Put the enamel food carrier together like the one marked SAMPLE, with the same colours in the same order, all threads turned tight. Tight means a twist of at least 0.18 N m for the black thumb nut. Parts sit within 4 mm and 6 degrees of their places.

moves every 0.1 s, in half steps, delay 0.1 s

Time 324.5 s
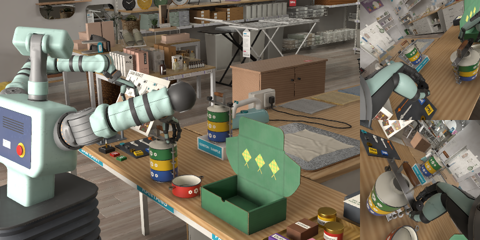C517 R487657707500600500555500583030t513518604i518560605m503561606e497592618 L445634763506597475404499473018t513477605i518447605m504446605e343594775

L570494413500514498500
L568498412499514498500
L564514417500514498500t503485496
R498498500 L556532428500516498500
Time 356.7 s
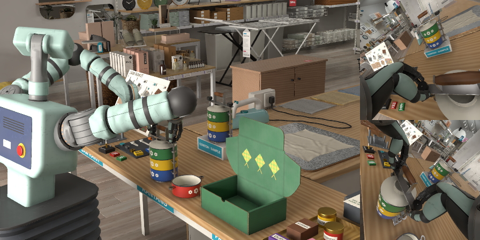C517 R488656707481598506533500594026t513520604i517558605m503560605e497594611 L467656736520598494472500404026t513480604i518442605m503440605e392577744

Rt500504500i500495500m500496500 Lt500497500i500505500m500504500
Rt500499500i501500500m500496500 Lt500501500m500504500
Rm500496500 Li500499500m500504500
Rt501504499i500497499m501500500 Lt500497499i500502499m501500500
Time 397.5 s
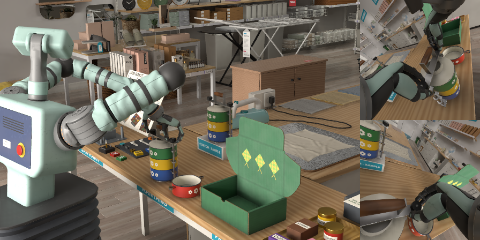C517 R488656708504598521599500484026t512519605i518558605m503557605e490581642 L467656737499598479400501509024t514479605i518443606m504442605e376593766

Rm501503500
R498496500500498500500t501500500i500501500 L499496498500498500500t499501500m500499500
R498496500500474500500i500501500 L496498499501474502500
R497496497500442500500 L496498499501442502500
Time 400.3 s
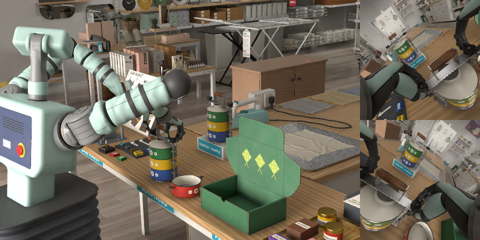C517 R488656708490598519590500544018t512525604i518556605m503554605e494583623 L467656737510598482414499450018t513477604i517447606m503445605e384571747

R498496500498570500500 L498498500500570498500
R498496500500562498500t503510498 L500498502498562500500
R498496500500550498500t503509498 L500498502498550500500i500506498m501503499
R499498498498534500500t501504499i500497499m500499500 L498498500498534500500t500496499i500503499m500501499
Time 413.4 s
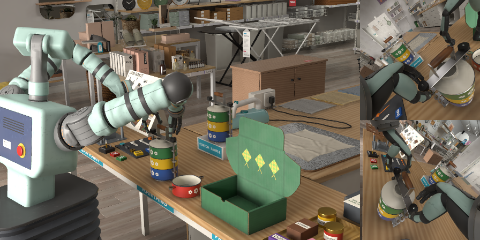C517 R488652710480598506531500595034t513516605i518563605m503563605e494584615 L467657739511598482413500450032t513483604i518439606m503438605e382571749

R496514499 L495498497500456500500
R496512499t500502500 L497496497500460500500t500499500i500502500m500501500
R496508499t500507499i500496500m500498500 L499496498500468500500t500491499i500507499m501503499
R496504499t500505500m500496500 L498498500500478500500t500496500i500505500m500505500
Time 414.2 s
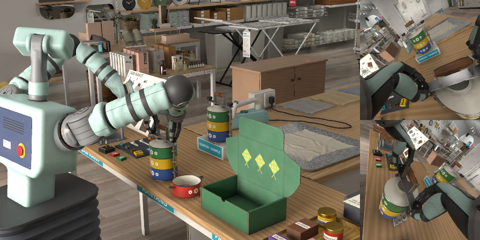C517 R488656710480598505528501596022t513522604i518556605m503556605e495586616 L467656739517598488442501419022t513480604i518446606m503444605e389567739

Rt501512497i500491498m500495499 L496498499t501483496i499509497m500503499
Rt502525491i499484494m500491496
Rt504532485i499478491m500488495 Lt501482495i499511496m500505498
R499498498t503529487i499481492m501490495 L496496499t501480493i499513495m501506497
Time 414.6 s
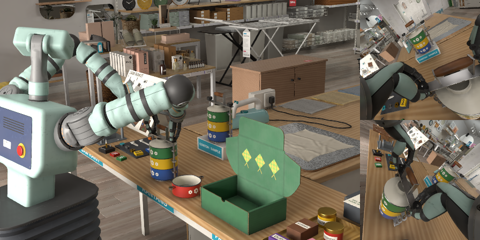C517 R488656710480598505528501596018t513524604i518554605m503555605e495586616 L467657739517598488442500419019t513478604i518447605m503445605e389567739

R498496493t502529486i499479491m501488495 L497498495t502477492i499515494m501508497
R496496491500502500500t501530486i498478491 L498498491500502500500t502474489i499517493m501509496
R495496486t501528487i497479491 L499496489t502474489
R496496484500502500500t501525489i493486494m501486495 L499496489500502500500t502473489i500518493
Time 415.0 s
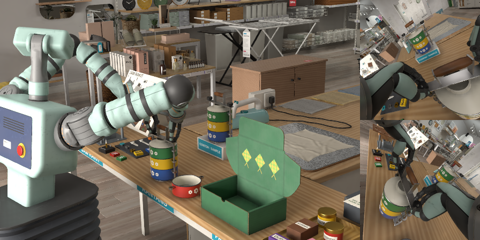C517 R488656709480598506529500596013t514527603i524550604m503556605e495586615 L467657738517598488442501419018t513476604i517447605m504445605e389567738

R497496487500502500500t501521492i492492496m501488496 L499496489m500510496
R497496489500510500500t502518493m501489496 L496496491500502500500t502471488i501520492
R498498491500524500500t503514495i496491496 L497498497
R499498496500534500500t503511496i497492497m502488496 Lt501473488i498518492m500508496
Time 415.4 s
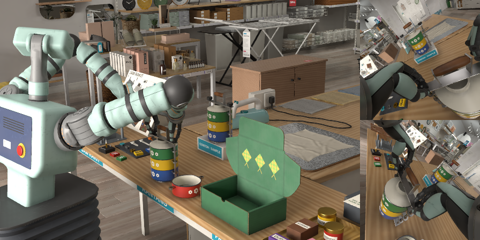C517 R487656707480598507533500594013t512529603i520550604m502559606e495586613 L468657736517598488440501420017t514476604i519448605m503446604e389567737

R501498496498538500500 Lt500477490i493511495m501508497
R501498494498540500500t503512496i497491497m502482494 Lt500480492i493507496m501507497
R504500493500540500500t504514495i497492497m501480492 Lt501483494
R504500493500540500500e498492516
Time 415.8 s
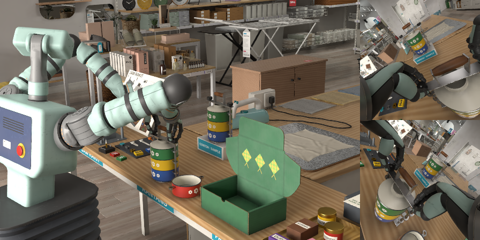C517 R487656707483598512556500583011t512531602i519548604m503561607e494585614 L468657735517598488440501420015t513475604i520450605m503445604e390567737

R504502491498542501500t503514494m501484495 Lt502481493i497512495
R504502491498542501500i499494497m501485495 Lt500478492i498515494
R505502489498542500500t500510496i499497498 Lt499476490i499516494
R503500486498534500500m501486496 Lt498474489i499517493
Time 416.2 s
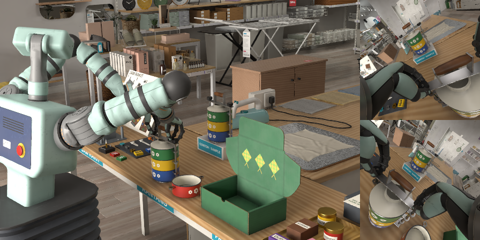C517 R487656707487598517578500563006t515534601i518544602m503560607e494583619 L468657735517598488440500420017t516477604i518447605m504447604e390567737

R503500488498520501500 Lt500473489
R505500489498504501500t500508497i499500500m500486496 L492496508500506500500
R504500491498488500500t500507497m500487496 L492498508500522500500
R506500493498478500500t500506498i499501500 L494498509502532500500
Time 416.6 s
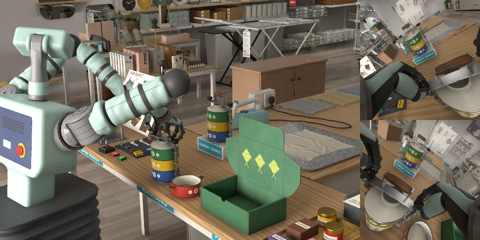C517 R487656707489598518585500553006t514533602i518543602m504561607e494583621 L468656735517598487438500422017t517477604i519447605m504448603e389568738

R506500493498476500500 L494496509502536500500
R504500493500480500500t500507498i499499500m500486496 L494496507500538500500t497475490m500504499
L494496507500538500500
L495496505500538500500t494477490
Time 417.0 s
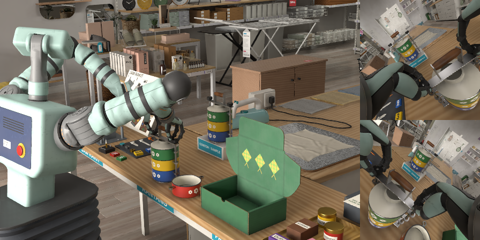C517 R488656707487598516574499567006t515533602i518543602m503560607e494584618 L468657735513598483419500441016t521476604i519446605m504449603e385570746

Rt499506498i500500501m501488497 L495496505500538500500t492478491i498517493m500502499
Rt498504499i500502501m501489497 L495496505500540500500t490479492i499517494
Rt498502499i500503501m501490497 L495496503500540500500t489480492
Rt498500500i500505501m501491497 L496496501500532500500i500519493
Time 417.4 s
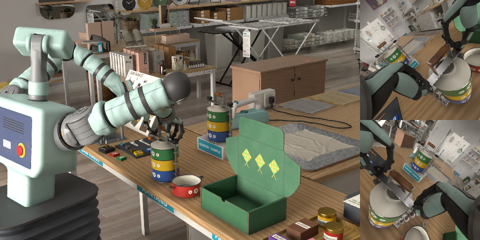C517 R488656707486598516574499567006t515532603i518543603m503559607e494584617 L468657736508598480406501466015t521475604i517444605m503450603e382573751

Rt498499500i500506502m501492497 L498498501500516500500
Rm501492498 L496498501500506500500t492481493i499518494m500501500
Rt498501499 Li500520493
Rt498504499i500504502 L496498499
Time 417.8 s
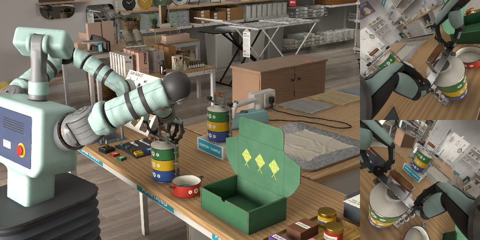C517 R488656707486598516574499567008t515530603i518543602m503559607e494584617 L468656736505598480402501480015t520474604i517443606m503450603e380577755

Rt498505498i500503501m501490497 Lt491482493i500519493
Rt498506498i499502501 Lt491482493i499518494
Rt499503499i500501500m500494498 Lt495490497i499510497m501500500
R501500494t500499500i500501500m500499500 Lt500499500i500501500m500501500
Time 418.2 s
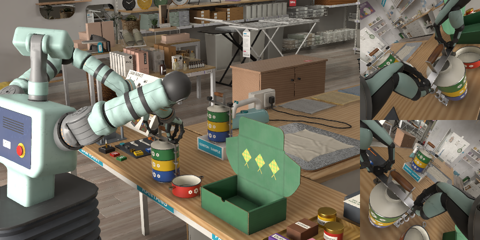C517 R488656707486598516574499567007t515532603i518543602m503559607e494584617 L468656736505598480402501480016t518474604i519443606m503450603e380578756

R501496494t500498500m500501500 Lt501501500i500499500m500499500
R501490494t500498500i500502500m500502500 Lt500502500i500499500m500498500
R501484496t500497500i500503500m500502499 Lt500502500i500499500m500497500
R499480496t500497500i500503500m500502499 Lt500503500i500498500m500497500
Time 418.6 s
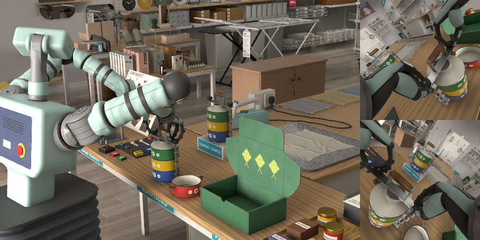C517 R488655706486598516574500567010t515530603i518544602m503561608e494584616 L468656736505598480402501480019t520476604i519441606m504449603e380578756

R499478498t499492501i500511502m500504499 Lt497506500i499496499m500494500
R496478499t498491502i500512503m500501499 Lt495505500i499497499m500493501
R496482501t498492502i500511503m500499499 Lt495504500i499500499
Rt499495501i500507501 Lt496502500m500496501
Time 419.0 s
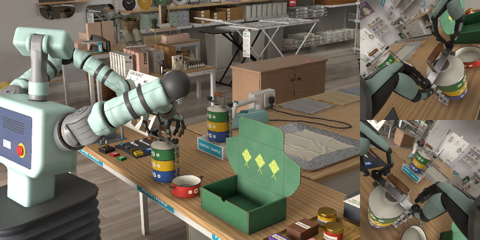C517 R488651706486598516574500567023t514524603i518554604m503564606e493582615 L468656736505598480402500481028t517481604i518438605m504443604e380578756

Rt499497500m500498499 Li500501500m500498501
hold
hold
R502498499500482500500t500498500i500502500m500501500 L499498496500498500500t499500500
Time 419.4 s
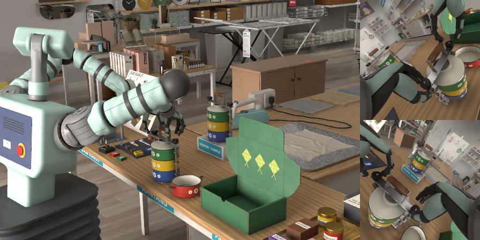C517 R488650706486598516574500567030t513519604i518560605m503562605e493582615 L468656736505598480402500481032t514483604i518438605m504439605e380578756

R505498497500462500500t500498500 L500498494500494500500
R507500496500448502500 L502498492500492500500
R507500498500442502500 L502496492500492500500
R504498501500446500500 L501496494500492500500e511486482
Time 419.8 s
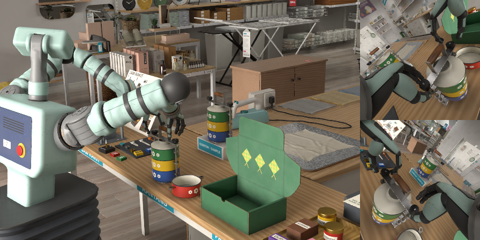C517 R489651706482598511555501583033t513517604i518562605m503563605e493583611 L468657735505598480403500477032t513483604i518438605m504439605e381576754

R500500502500456498500 L499498498500492500500
R496506501502476499500 L496498501500492500500
R496514501500492500500 L494498499500492500500
R496516499 L494498499500490500500
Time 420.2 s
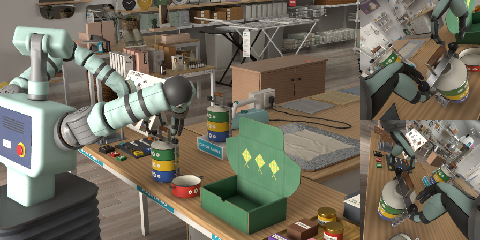C517 R490652706480598506527500596033t513517604i518562605m503563605e494586610 L469657735506598480404500471032t513483604i518438605m504439605e383573750

R496514499t500501500i500499500m500499500 L496498499500490500500t500498500i500502500m500502500
R496510499t500505500i499498500 L498498500500492500500t500496500m500501500
R496506499t500502500i500499500m500498500 Lt501488498i499507499m500504499
Rt500504500i500494500m500495500 L496496499500498500500t500497500i500503500m500504500
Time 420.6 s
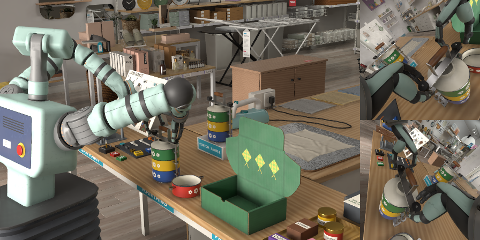C517 R490655706480598505526500597031t513518604i518561605m503562605e495587612 L469657735507598480407500464029t513481604i518440605m504440605e384571748

Rt500504500i500496500 Lt500502500i500504500m500505500
Ri500496500m500495500 Lt500504501i500498501m500504501
Rt500504500i500496500m500495500 Lt500501500i500499500m500502500
Rt500498500i500496500m500495500 Lt501486497i500507498m500503498
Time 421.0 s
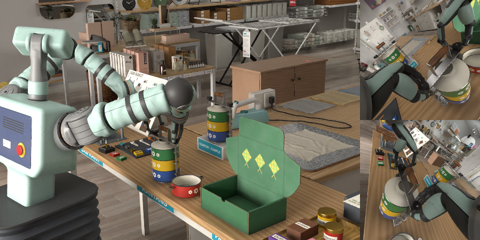C517 R490656706480598505526500597023t513521604i518557605m503557605e495587612 L469656735507598480407500464024t513480604i518443605m504444605e384571748

Rt500500499i500499500m500499500 Lt502473491i499516494m500507496
Rt501514496i499493498m501496498 Lt503472489i499518494m500508496
Rt503526491i499486495m501493497 Lt502480493i499513496m500507498
Lt502479493i499514496m501508498
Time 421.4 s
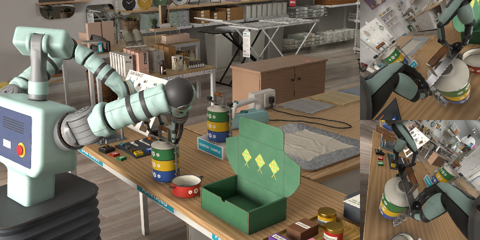C517 R490656706480598505526500597020t513522604i518555605m503555605e495587612 L469657734507598480407500464018t513476604i518445604m503446604e384571748

R498498500500502500500t502523492i499485495m500492497 Lt502478492i499515495m501509497
R498498500500516500500 Lt502479493i499514496m501508497
R498498500500530500500e494482509
R498498500500534500500t504526490i500483494m500491497
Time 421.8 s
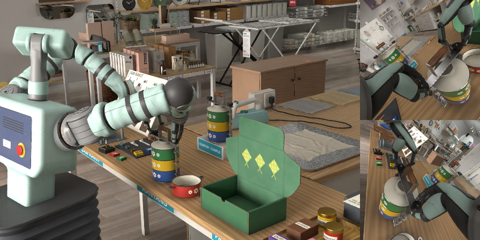C517 R490656706480598506531500595018t512524604i517554605m503554605e495587611 L469656734507598480407500464018t513476604i518445605m503446605e384571748

R500498498498534500500t505529488i500482493m501490496 Lt503478491i499515494
R503498497498536500500t505530486i499481492m501488495 Lt503476490i499517493m501509496
R501498496500536498500t505529487i498483493 Lt503474489i499519493m501510496
R499498496500536498500t505526489i497485494m500488495 Lt502472488i500520492
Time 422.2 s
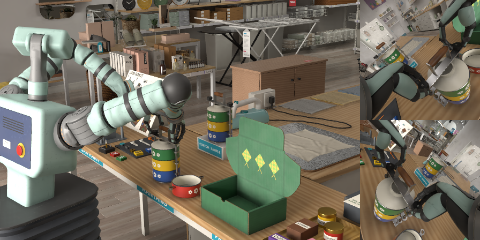C517 R490656706482598511554501584016t511525604i520553605m504555605e494584613 L469656734507598480407500464018t514475604i517445605m504446605e384571748

R501498496500536500500t506524490 Lt502471487i500521491m500510496
R503498495500538500500t508523491i498486494m500488495
R502498492500536500500t509522492i499487495 Lt501473488i499521492
R502498492500522500500t509521492i499488495
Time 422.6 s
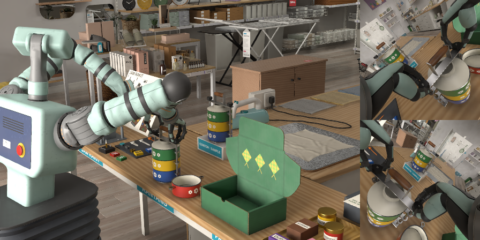C517 R490656706486598516575500566016t509526603i518553605m504556606e494584616 L469656734508598480407500464017t515475604i517444605m504447604e384571748

Rt509520493i498489496 Lt500474489i500520492m500508497
Rm499489496 Lt500476490i497519492
Lt500478491i496518493m501507497
Lt500479491i497518493m501507497
